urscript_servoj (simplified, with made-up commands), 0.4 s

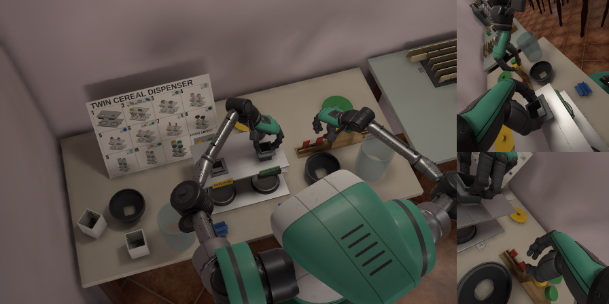R joints 40 56 -42 101 58 -55 12, 542 -239 914, 3 6 -100, 93 38 5, 15, tips 15 32 124, 24 61 125, 7 62 125, -10 40 66, -21 39 59. L joints 75 12 -69 61 92 -80 -45, 523 -30 953, -13 13 -98, 1 99 13, 39, tips 14 -20 124, 23 -71 125, 6 -77 126, -10 -43 56, -22 -42 51. Torso joints 301. Base. Camera -319 304 2464, 49 -12 -86, -27 -96 -2
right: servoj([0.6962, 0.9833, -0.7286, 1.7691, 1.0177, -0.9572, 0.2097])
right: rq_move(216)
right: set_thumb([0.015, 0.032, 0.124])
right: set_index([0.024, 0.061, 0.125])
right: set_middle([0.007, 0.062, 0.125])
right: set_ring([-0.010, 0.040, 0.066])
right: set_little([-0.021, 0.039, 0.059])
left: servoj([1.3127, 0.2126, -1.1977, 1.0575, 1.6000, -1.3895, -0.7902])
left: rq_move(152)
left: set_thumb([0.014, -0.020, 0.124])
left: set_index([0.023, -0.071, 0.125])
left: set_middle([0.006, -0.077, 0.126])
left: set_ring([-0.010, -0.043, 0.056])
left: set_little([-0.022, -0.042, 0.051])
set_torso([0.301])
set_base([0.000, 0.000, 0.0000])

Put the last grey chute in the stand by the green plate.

right: servoj([0.6964, 0.9832, -0.7287, 1.7703, 1.0166, -0.9579, 0.2111])
left: servoj([1.2852, 0.2394, -1.1883, 1.0991, 1.5913, -1.3480, -0.8054])
left: rq_move(191)
left: set_thumb([0.016, -0.042, 0.119])
left: set_index([0.022, -0.062, 0.123])
left: set_middle([0.006, -0.061, 0.122])
left: set_ring([-0.011, -0.043, 0.056])
set_base([0.000, 0.000, 0.0001])
